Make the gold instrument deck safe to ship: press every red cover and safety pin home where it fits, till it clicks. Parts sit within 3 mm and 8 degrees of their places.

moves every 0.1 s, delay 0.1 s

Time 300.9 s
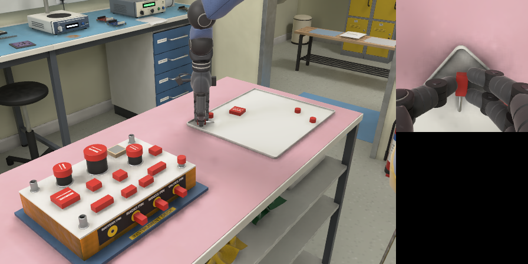C528 R504642559500600500503500600010t500483676i515515677m485515677e587485541

R497477487500508500500
R494473475500516500500
R490471462501526500500
R489474452500533499500e504509502
R487477447500536499500e502515502
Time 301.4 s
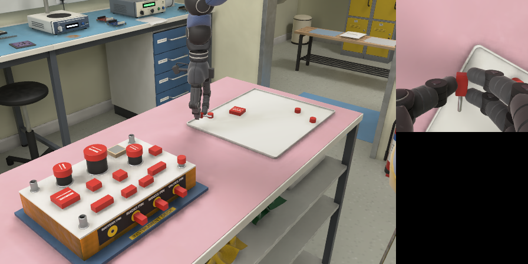C528 R501629544500600500538500592010t500483676i515515677m485515677e591481543

R487479445500537499500e495512499
R486481445500537499500
R487483445500537499500
R487484447500536499500
R489486451500534499500e481503493
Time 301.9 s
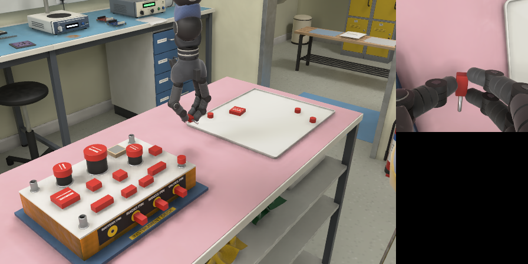C528 R494620516500600501588499547010t500483676i515515677m485515677e586485541

R489487450500535500500
R487488448500536500500e477504490
R488489445499537499500
R487488445500537499500
R487490445500538499500
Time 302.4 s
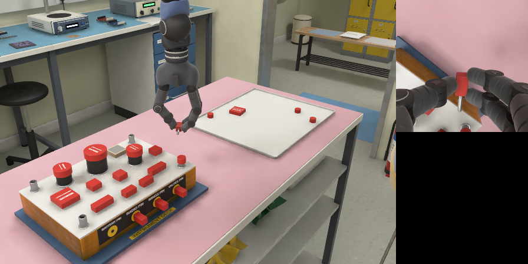C528 R488614491501600500599499488010t500483676i515515677m485515677e576486537

R487492446500538500500e472511485
R487493445500538500500
R487493444500538500500
R488495445499538499500
R488497445499538499500e468515477
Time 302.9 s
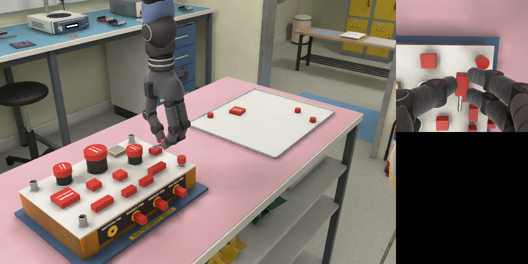C528 R480611461500600499567499426010t500483676i515515677m485515677e561492528

R487498447500537500500e469512476
R488500447500536500500e467508473
R488502447500536500500e465494470
R488505448500535500500e465495468
R488507447500536500500e466497466
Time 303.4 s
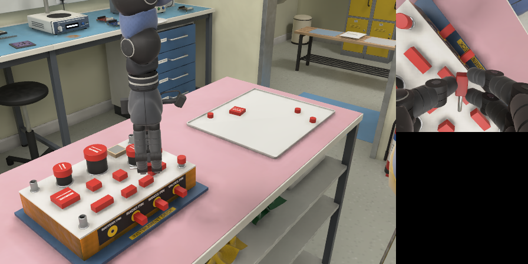C528 R473612430500600499499499400010t500483676i515515677m485515677e538495510

R489513447499537500500e468503465
R488519448499536501500e468505462
R490529453500533501500e471514462
R492533462500526501500t500522490i500482492m500482492e479523469
R495535475500517500500
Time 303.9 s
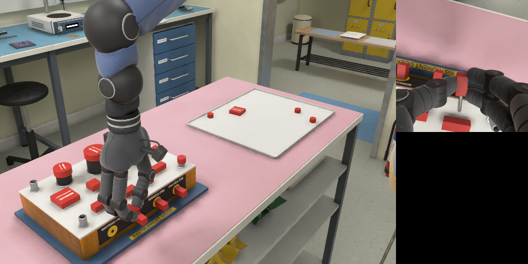C528 R467623407499600499445498417010t500483676i515515677m485515677e524497493

R498530488499509501500
R500522495
R501512499
R501504499
R501500499500500500500
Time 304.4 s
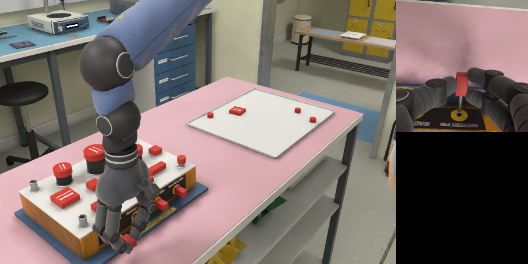C528 R466635402498600498435497424010t500483676i515515677m485515677e521508487

hold
hold
R498500500500499501500
R496501502
R496500503
R496499502
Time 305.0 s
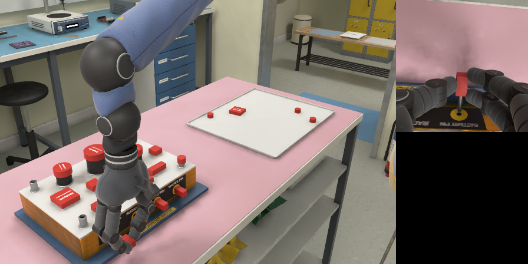C528 R465636403497600498436497423010t500483676i515515677m485515677e522509488

R495499503
R494499503
R494499504
R494499504
R494499504
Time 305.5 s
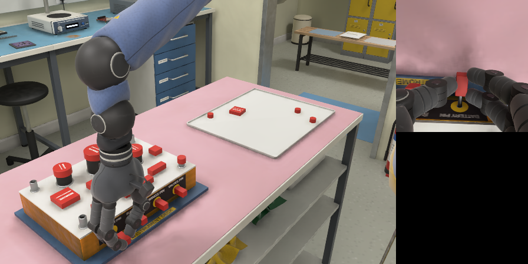C528 R462636405498600498436497423010t500483676i515515677m485515677e522509488

R494499504500500501500
hold
R498499501
hold
hold
Rt500511496i500491497m500491497
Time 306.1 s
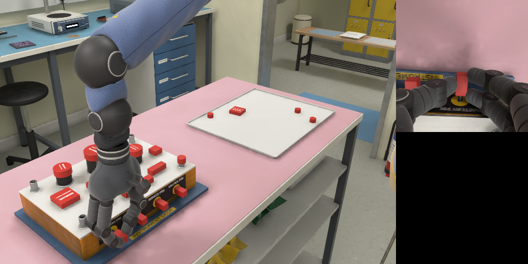C528 R461636407497600497436496423010t500483676i515515677m485515677e522509488

Rt500501500i500499500m500499500
Rt500499500i500501500m500501500
Rt500498500i500503500m500503500
Rt500497499i500503499m500504499
Rt500494500i500506500m500507500
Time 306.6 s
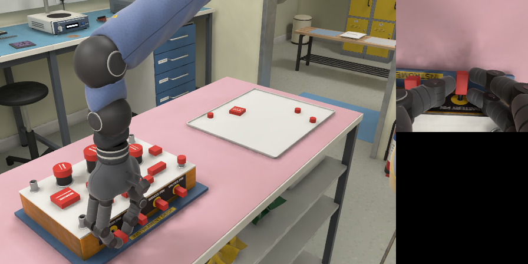C528 R460636407497600498436496423015t500480676i515518678m485517677e522509488

Rm500508500
Rm500508501
Ri500502500m500506501
Rm500505501
R502499497
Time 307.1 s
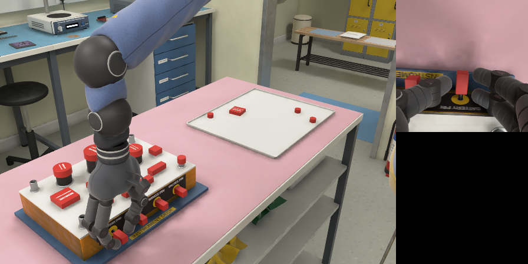C528 R460636407497600498436496423027t500475677i515524678m485525678e522508488

R506499493m500502501e499498499
R511499490500499500500
R514499487500497500500m500497500
R516499487500495499500
R515500489500494499500
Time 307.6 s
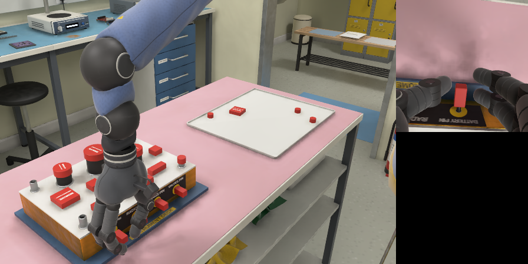C528 R466636403497600497439496421027t500475677i515524678m485526679e522508488

R513501495500493500500
R512503502500492500500
R510502507500493500500
R508500510500496500500
R505499509500498500500
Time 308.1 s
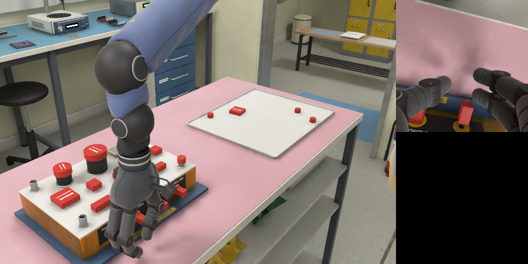C528 R472637404497600497449496414027t500475677i515524678m485525678e524508491

R501499506
R497499504
R495499504
R495499503
R494499504m500498499
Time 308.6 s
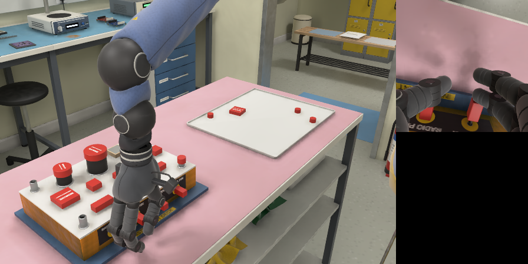C528 R471637407498600497450496413027t500475677i515524678m485526679e525508493

R492499506e499497499
R491499507
R491499507m500497499
hold
R499499500m500497499
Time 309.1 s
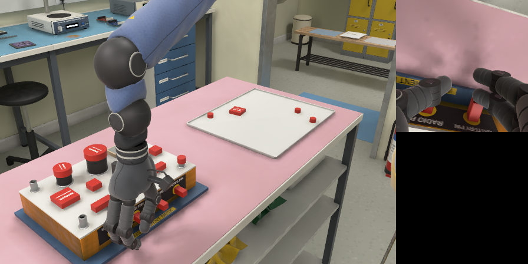C528 R469637409498600497451496413027t500475677i515524678m485525678e525507493

R504498496m500497500
R506499494m500496500
Rm500497500
Rm500501500
hold
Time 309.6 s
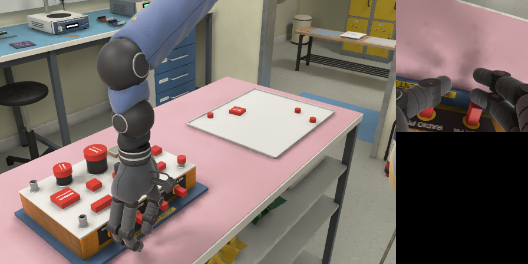C528 R471637408497600497450496414026t500475677i515524678m485523678e525507493

hold
R501491499t500492500i500508500m500508500
R503484501m500508500
R509481511
R517482523e517486524
R525483535e525484532
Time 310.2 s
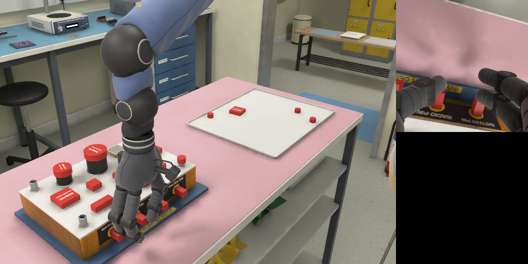C528 R475630413497600497450496414042t500467677i515531678m485531678e529502499

R531485544500500499500e534484540
R535488548e539488541
R535490548e542490540
R535492548501501499500e544488539
R536493549
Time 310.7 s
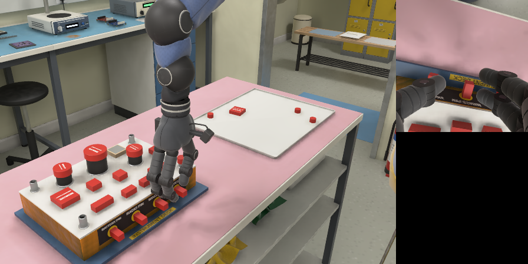C528 R493624438497600497449496414042t500467677i515532678m485531678e550494521

R536493550
R535495549e552493533
R536496550e554492530
R535496550e554490528
R535496550501500499500
